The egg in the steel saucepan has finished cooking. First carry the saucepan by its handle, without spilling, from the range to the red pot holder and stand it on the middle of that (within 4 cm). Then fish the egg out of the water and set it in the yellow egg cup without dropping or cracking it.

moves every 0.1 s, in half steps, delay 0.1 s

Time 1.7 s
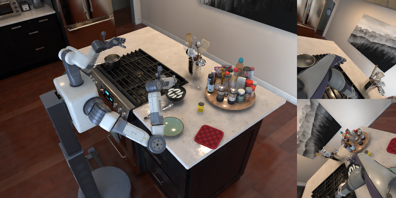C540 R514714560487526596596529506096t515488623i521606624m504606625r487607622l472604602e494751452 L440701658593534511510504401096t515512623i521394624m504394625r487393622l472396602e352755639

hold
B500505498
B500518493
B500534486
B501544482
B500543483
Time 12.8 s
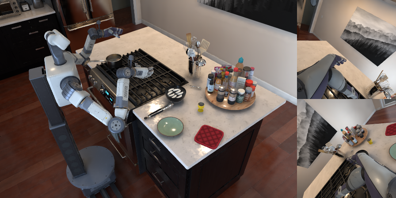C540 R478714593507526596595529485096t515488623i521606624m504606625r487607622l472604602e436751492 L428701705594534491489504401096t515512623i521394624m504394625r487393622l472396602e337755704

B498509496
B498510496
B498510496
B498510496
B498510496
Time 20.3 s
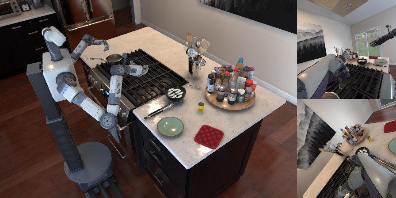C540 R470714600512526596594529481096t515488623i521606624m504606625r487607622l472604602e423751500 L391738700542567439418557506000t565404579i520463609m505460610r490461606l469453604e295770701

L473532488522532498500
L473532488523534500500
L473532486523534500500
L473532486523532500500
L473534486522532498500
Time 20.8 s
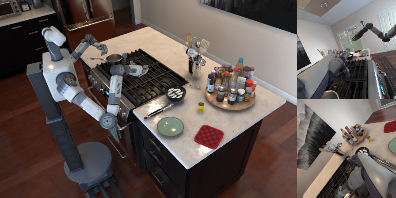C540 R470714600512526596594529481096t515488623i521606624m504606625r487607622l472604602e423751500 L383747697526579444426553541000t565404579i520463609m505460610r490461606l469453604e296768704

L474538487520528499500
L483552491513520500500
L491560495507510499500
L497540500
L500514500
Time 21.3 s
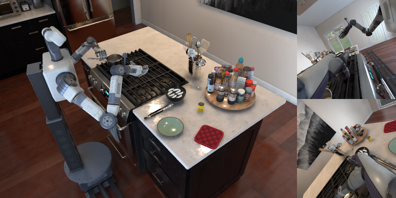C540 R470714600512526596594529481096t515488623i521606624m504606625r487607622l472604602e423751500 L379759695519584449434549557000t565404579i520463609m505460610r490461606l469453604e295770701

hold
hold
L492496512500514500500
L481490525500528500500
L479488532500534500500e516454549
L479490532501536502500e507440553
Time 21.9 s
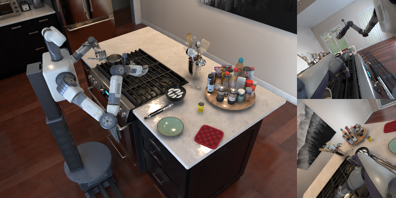C540 R470714600512526596594529481096t515488623i521606624m504606625r487607622l472604602e423751500 L376758698512584447442549565000t565404579i520463609m505460610r490461606l469453604e297765707

L479490532501534502500e504432553
L478488530498534501500e504432547
L480488529500534500500e509432544
L480490529500534500500e511434540
L480490529501534502500e516436536
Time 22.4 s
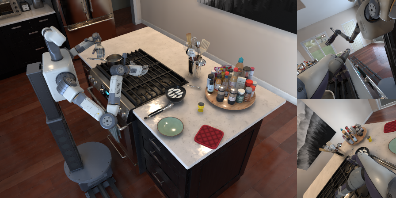C540 R470714600512526596594529481096t515488623i521606624m504606625r487607622l472604602e423751500 L370755706495584447464549580000t565404579i520463609m505460610r490461606l469453604e299747719

L480494526501532502500e518446529
L485512520500522500500e512462518
L492530512500512500500e505480509
L495526504e501492504
L498510501500502500500
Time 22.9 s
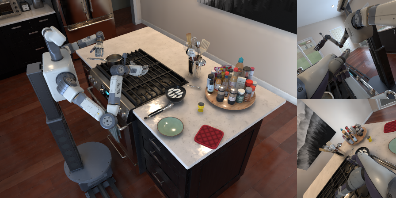C540 R470714600512526596594529481096t515488623i521606624m504606625r487607622l472604602e423751500 L366758711484584449481549585000t565404579i520463609m505460610r490461606l469453604e301739723

hold
hold
hold
R500498500
R500492500e500492500 Le502496499
R500486500e499486498 L500502500e500492497
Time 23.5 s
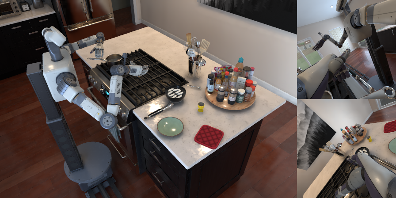C540 R470713600512526596594529481096t515488623i521606624m504606625r487607622l472604602e423750500 L366758711484584449481549585000t565404579i520463609m505460610r490461606l469453604e301739723

R500482500e499480498 Le500488497
R500478500e499476498 Le502486496
R500472500e500472500 Le502484496
R500468500e500468500 Le502480496
R500466500e500466500 Le502480493
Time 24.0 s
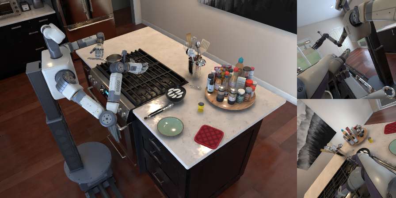C540 R470707600512526596594529481096t515488623i521606624m504606625r487607622l472604602e423744500 L366758711484584448481549585000t565404579i520463609m505460610r490461606l469453604e301735722

R500460500e500460500 Le504478492
R500458500e500458500 Le504476492
R500456500e500458500 L500502500e505476493
R500456500e500456500 Le505476493
R500456500e500456500 Le505476493
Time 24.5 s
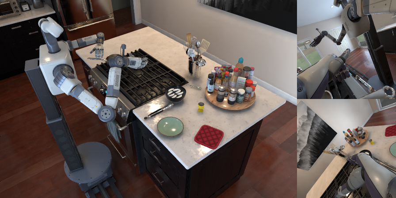C540 R470696600512526596594529481096t515488623i521606624m504606625r487607622l472604602e423733501 L366759711484584448481549585000t565404579i520463609m505460610r490461606l469453604e302729720

R500454500e501456502 Le507474492
R500454500e500456500 Le507474492
R500458500e499456498 Le507474492
R500460500e499458498 Le507474492
R500462500e497460500 L500498500e508474491
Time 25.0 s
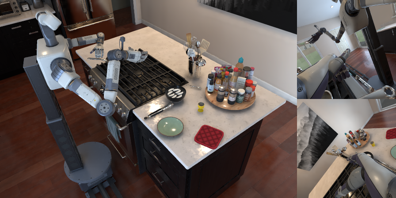C540 R470685600512526596594529481096t515488623i521606624m504606625r487607622l472604602e423721501 L366759711484584448481549585000t565404579i520463609m505460610r490461606l469453604e304722718

R500466500e497464500 Le509478493
R500470500e499470498 Le508480494
R500474500e500474500 Le506484495
R500478500e500478500
R500484500e500484500
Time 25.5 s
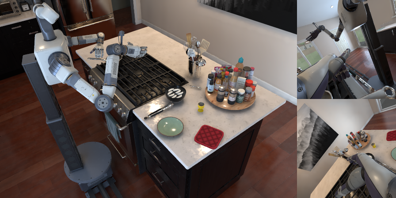C540 R470677600512526596594529481096t515488623i521606624m504606625r487607622l472604602e423713500 L366758711484584448481549585000t565404579i520463609m505460610r490461606l469453604e306718716

R500490500e500490500 L500498500
hold
hold
hold
Le499492506
Le498472517
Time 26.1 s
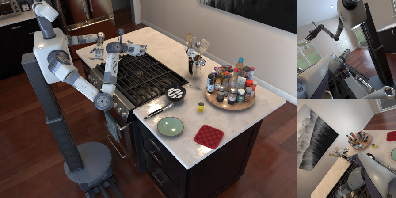C540 R470675600512526596594529481096t515488623i521606624m504606625r487607622l472604602e423712500 L366758711484584448481549585000t565404579i520463609m505460610r490461606l469453604e306716717

Le497458525
Le500454526
Le499456521
Le503458520
Le506460518
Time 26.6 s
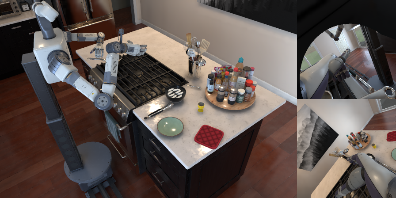C540 R470675600512526596594529481096t515488623i521606624m504606625r487607622l472604602e423712500 L366758711484584449481549585000t565404579i520463609m505460610r490461606l469453604e306705722

Le507464515
Le508466514
Le510472513
Le509472511
Le512472511
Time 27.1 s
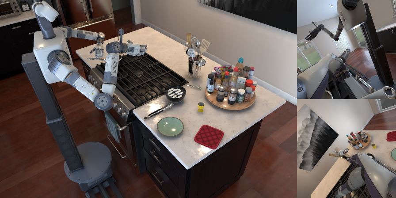C540 R470675600512526596594529481096t515488623i521606624m504606625r487607622l472604602e423712500 L366758711484584448481549585000t565404579i520463609m505460610r490461606l469453604e308697726

Le510474510
hold
hold
hold
L496532511
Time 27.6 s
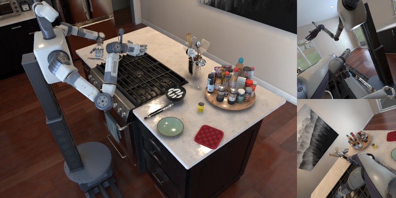C540 R470675600512526596594529481096t515488623i521606624m504606625r487607622l472604602e423712501 L366758711484584449481549585000t565404579i520463609m505460610r490461606l469453604e309693727

L492564519
L490576523500502500500
L490570526e534538488
L490554526e534530491
L490538523
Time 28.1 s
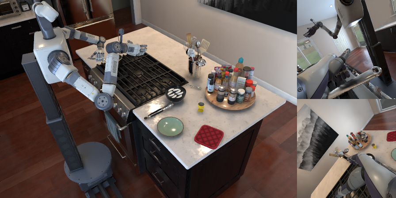C540 R470675600512526596594529481096t515488623i521606624m504606625r487607622l472604602e423712500 L364773717483584448482549585000t565404579i520463609m505460610r490461606l469453604e317703724

L491530517
L494524515
L496518514
L496514511
hold
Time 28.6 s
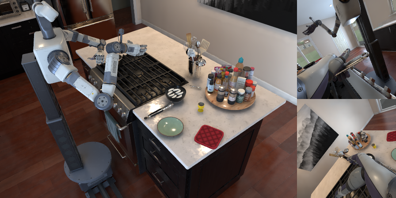C540 R470675600512526596594529481096t515488623i521606624m504606625r487607622l472604602e423712500 L362780721484584449482549585000t565404579i520463609m505460610r490461606l469453604e322708723

L498502501
hold
hold
Li499503494m500505492r501506492l503506495
Li499505493m500511487r502511488l505512492
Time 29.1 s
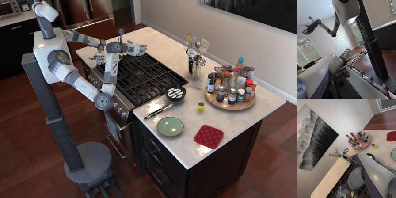C540 R470675600512526596594529481096t515488623i521606624m504606625r487607622l472604602e423712500 L362781721483584449482549586000t565404579i520464609m505461609r490462606l469453604e322708722

Li499505493m500510487r502510487l505512492
Li499504493m500508487r501509487l504511491
Li500502494m500504490r501506488l505510490
Li500501494m500502492r500503490l506508489
Li500501495m500500494r500501493l506507489
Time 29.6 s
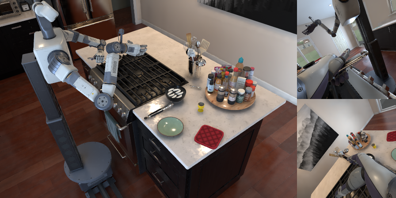C540 R470675600512526596594529481096t515488623i521606624m504606625r487607622l472604602e423712500 L362781721483584449482548586000t565404579i519470597m505473589r492476585l477471590e322708722

Li500501494m500499494r500499494l505506488
Li500500495m500498495r500499494l502505489
Li500500495m500498495r500498495
Li500499495m500498495r499498495
Li500499495m500498495r499498495l500501498
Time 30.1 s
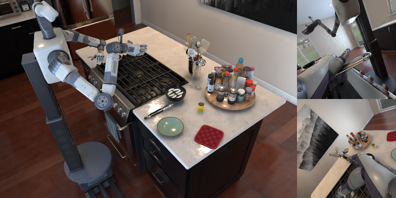C540 R470675600512526596594529481096t515488623i521606624m504606625r487607622l472604602e423712500 L362781721483584449482548586000t565404579i519471588m505471580r492475574l482478576e322708722

Li500499495m500498495r499498495
Li500499495m500497495r500497496l500501497
L501500502i500499495m500497495r500497496l500502495
Li500499495m500497496r500497496l500502494
L501498502i500498495m500497495r500497496
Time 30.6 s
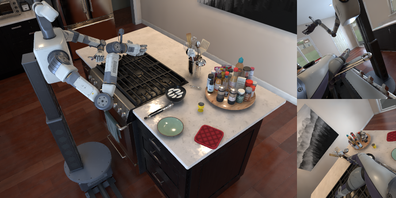C540 R470675600512526596594529481096t515488623i521606624m504606625r487607622l472604602e423712500 L361781722483584449482549586000t564404579i519469580m505468573r491471568l481479572e322708722

Lt500501501i500498495m500497495r500497496
Lt501501501i501498495r499497496
Li501498496r499497496
Lt501501500i501498496m500497495l498494503
Li500498495r500497496
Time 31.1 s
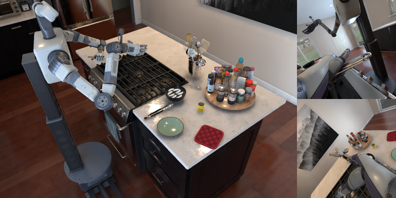C540 R470675600512526596594529481096t515488623i521606624m504606625r487607622l472604602e423712500 L361781722482584448481549585000t564404579i520466574m505467572r491470566l481480570e323708722

hold
Lt503502501m500498495
hold
Lt504503501
hold
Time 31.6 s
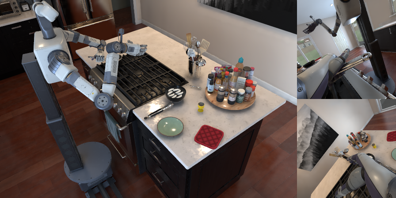C540 R470675600512526596594529481096t515488623i521606624m504606625r487607622l472604602e423712500 L361781722482584448481549585000t563403579i519465573m505466572r491469565l480474573e323709722

hold
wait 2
Li500498495m500497495r500497496l499499496
hold
Ll500499496
Lr499497496l500498496
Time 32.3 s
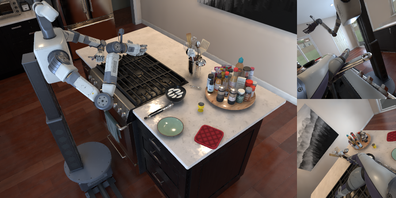C540 R470675600512526596594529481096t515488623i521606624m504606625r487607622l472604602e423712500 L361781722481583448480549585000t563403579i519465573m505466572r491469565l479472568e323709722

Ll500498496
Ll499498496
hold
hold
Lr500496496l500498496
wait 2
L502486499503502490500r500497496
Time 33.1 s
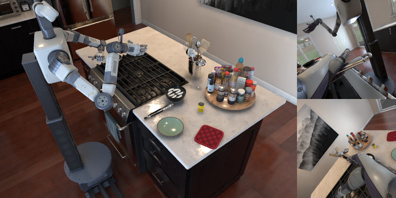C540 R470675600512526596594529481096t515488623i521606624m504606625r487607622l472604602e423712500 L361782722481583448480549585000t563403578i519465572m505465571r491468564l478469562e323709722

L502478499503502488500r500497495
L501474502502502486500
L501472502502500483500
L503468500504500482500r499497496
L501454502504500479500
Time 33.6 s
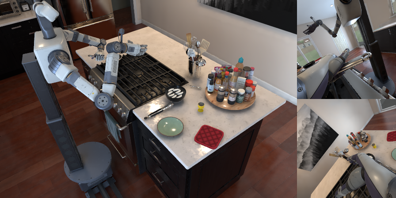C540 R470675600512526596594529481096t515488623i521606624m504606625r487607622l472604602e423712500 L362777722482584448481549585000t562402578i519465573m505465572r491468564l478469563e320706723

L500448503
L500448503
L498456501r500496496
L499460498r501496496
L500464500
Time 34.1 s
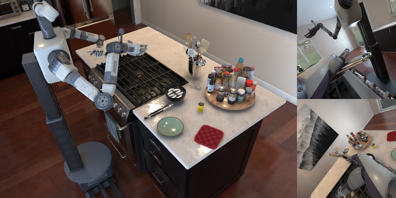C540 R470675600512526596594529481096t515488623i521606624m504606625r487607622l472604602e423712500 L362767722484584449482549586000t562402578i519464573m505465572r491468564l478469563e314699726

L500470500
hold
L500488500
hold
hold
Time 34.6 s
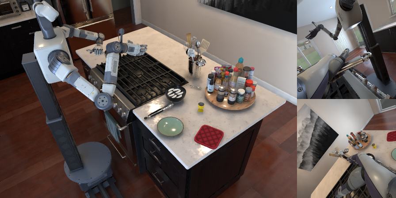C540 R470675600512526596594529481096t515488623i521606624m504606625r487607622l472604602e423712500 L362764722484584448482549585000t562402578i519464573m505465572r491468564l478469563e313698726

hold
L500490500504500482500
L500490497504500479500
hold
hold
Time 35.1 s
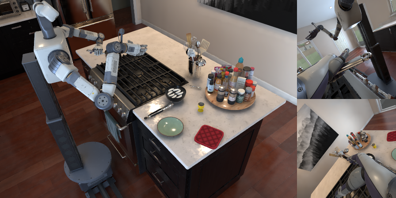C540 R470675600512526596594529481096t515488623i521606624m504606625r487607622l472604602e423712500 L362764722486585449484549586000t562402578i519464573m505465572r491468564l478469563e312697726

hold
L500492500503500485500
L500492497
L506488485502494486500
L512486470501486489500
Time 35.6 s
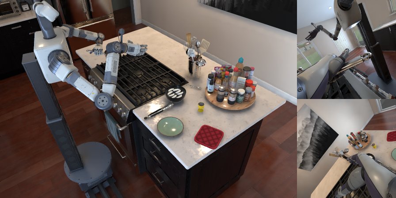C540 R470675600512526596594529481096t515488623i521606624m504606625r487607622l472604602e423712500 L362764720487585449483549585000t562402578i519464573m505465572r491468564l478469563e311697726

L515484465500482490500
L517484464501482492500
L517484464501482492500
L516484462501484492500
L514484463501484492500
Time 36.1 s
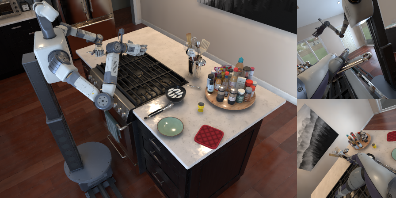C540 R470675600512526596594529481096t515488623i521606624m504606625r487607622l472604602e423712500 L367762711491583445467549581000t562402578i519464573m505465572r491468564l478469563e306693727

L514484466501484492500
L509486480503488488500e492482506
Le497486505
hold
hold
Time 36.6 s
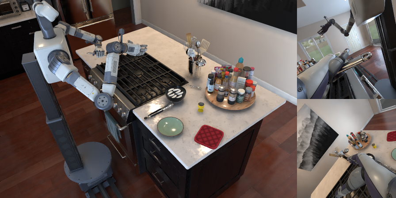C540 R470675600512526596594529481096t515488623i521606624m504606625r487607622l472604602e423712500 L369761706494582443460550577000t562402578i519464573m505465572r491468564l478469563e304691727

L497492500507500487500
hold
hold
L500492500507500487500
hold
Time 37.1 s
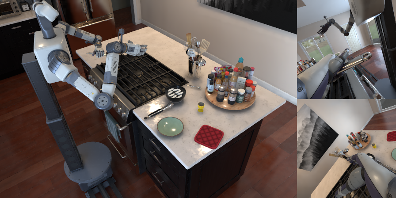C540 R470675600512526596594529481096t515488623i521606624m504606625r487607622l472604602e423712500 L369761706494582444460550577000t562402578i519464573m505465572r491468564l478469563e304690727

B501499499
B502495498
B502490497
B504483495
B506477492
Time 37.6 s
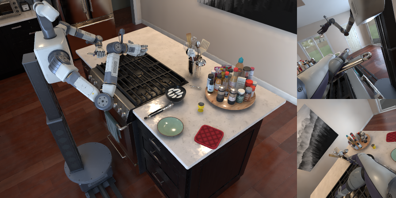C540 R472675597512527596594529480096t515488623i521606624m504606625r487607622l472604602e424712496 L372762703493582444461550577000t562402578i519464573m505465572r491468564l478469563e307690724

B508470490
B509465489
B511460487
L502490496507502487500 B513456485
L502490499 B514452484
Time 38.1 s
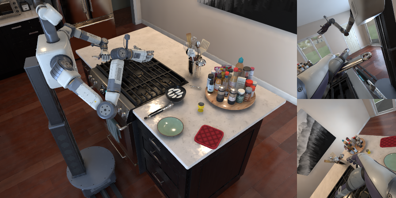C540 R484675574517526595593529476096t515488623i521606624m504606625r487607622l472604602e431712476 L388762684491583444464549579000t562402578i519464573m505465572r491468564l478469563e325690708

B516448483
B519443482
B520439480
B522437479
B524435478
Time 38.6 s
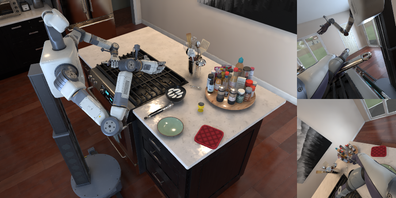C540 R502675537523526594591529469096t515488623i521606624m504606625r487607622l472604602e443712444 L414762654487583445470549582000t562402578i519464573m505465572r491468564l478469563e352691683

B526433477
B528431477
B529430476
B531430476
B533431476
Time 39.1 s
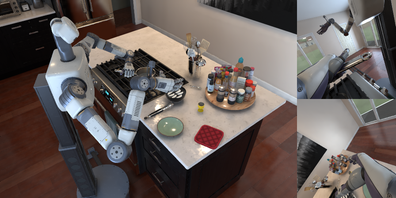C540 R522675492531526591588529462096t515488623i521606624m504606625r487607622l472604602e456712404 L445762617482583447477549584000t562402578i519464573m505465572r491468564l478469563e386691650

B533431477
L498492501504498486500 B534432477
B535435477
B535437477
B535439478
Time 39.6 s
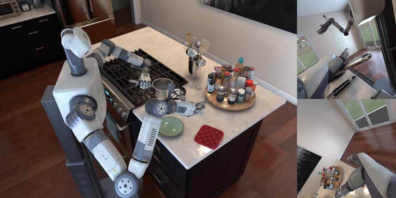C540 R543675447539526588584529455096t515488623i521606624m504606625r487607622l472604602e469712365 L476762578478583449484549586000t562402578i519464573m505465572r491468564l478469563e420690616

B534443479
B533446480
B532450481
B531453483
B528458484
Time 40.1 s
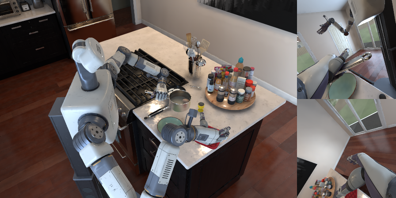C540 R559675410545526585581529449096t515488623i521606624m504606625r487607622l472604602e479712333 L502762545474583451490549587000t562402578i519464573m505465572r491468564l478469563e448690587

B526462485
B524467487
B521471489
B518476491
B515481492
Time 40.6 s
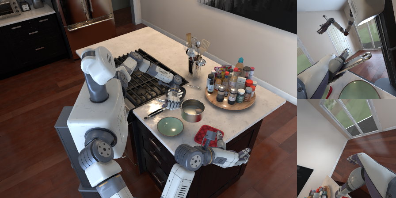C540 R569675386549526583578529445096t515488623i521606624m504606625r487607622l472604602e485712314 L517762523472583452494548587000t562402578i519464573m505465572r491468564l478469563e466690569

B510486494
B506491496
B503497499
hold
L499492506
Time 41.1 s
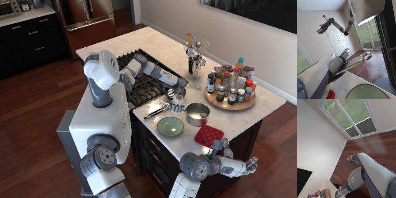C540 R571675380550526583578529444096t515488623i521606624m504606625r487607622l472604602e487712309 L521761518471583452495548587000t562402578i519464573m505465572r491468564l478469563e470690564

hold
L502490499499500486500
hold
hold
hold
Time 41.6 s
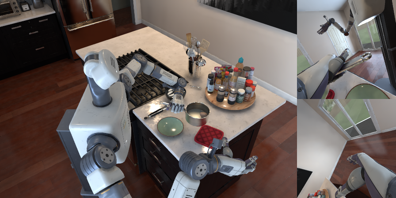C540 R571675380550526583578529444096t515488623i521606624m504606625r487607622l472604602e487712309 L521761518471583452495549587000t562402578i519464573m505465572r491468564l478469563e471690564

hold
L519500482500496484500
L541510462499492483500
L554514449499492483500
L557514450499492483500
